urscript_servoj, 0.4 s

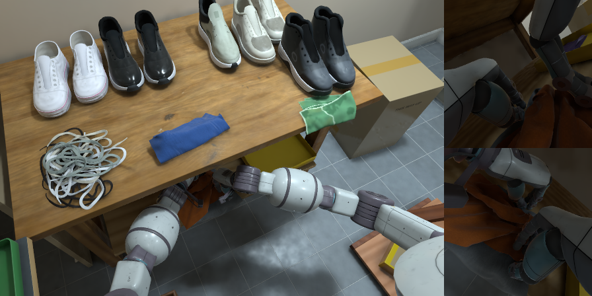R joints 86 14 -57 94 18 -84 49, 809 91 387, -11 -2 -99, 98 13 -11, 29, tips 21 33 153, 30 82 154, 6 82 154. L joints 108 44 -92 78 43 4 30, 963 142 385, 40 -34 -85, -65 55 -53, 0, tips 21 -49 153, 30 -64 155, 6 -63 154. Torso joints 90. Base. Camera 342 345 1495, 50 -25 -83, -43 -90 1
servoj([1.5054, 0.2450, -0.9871, 1.6369, 0.3136, -1.4733, 0.8486]) # right
rq_move(194) # right
set_thumb([0.021, 0.033, 0.153]) # right
set_index([0.030, 0.082, 0.154]) # right
set_middle([0.006, 0.082, 0.154]) # right
servoj([1.8841, 0.7631, -1.6051, 1.3609, 0.7537, 0.0689, 0.5163]) # left
rq_move(255) # left
set_thumb([0.021, -0.049, 0.153]) # left
set_index([0.030, -0.064, 0.155]) # left
set_middle([0.006, -0.063, 0.154]) # left
set_torso([0.090])
set_base([0.000, 0.000, 0.0000])

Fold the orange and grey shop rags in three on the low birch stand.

servoj([1.5016, 0.2444, -0.9881, 1.6313, 0.3102, -1.4650, 0.8486]) # right
set_thumb([0.022, 0.033, 0.153]) # right
set_index([0.029, 0.082, 0.154]) # right
servoj([1.8778, 0.7579, -1.6036, 1.3516, 0.7516, 0.0738, 0.5142]) # left
set_thumb([0.025, -0.074, 0.142]) # left
set_index([0.029, -0.047, 0.147]) # left
set_middle([0.007, -0.054, 0.150]) # left
set_base([0.000, 0.000, -0.0003])
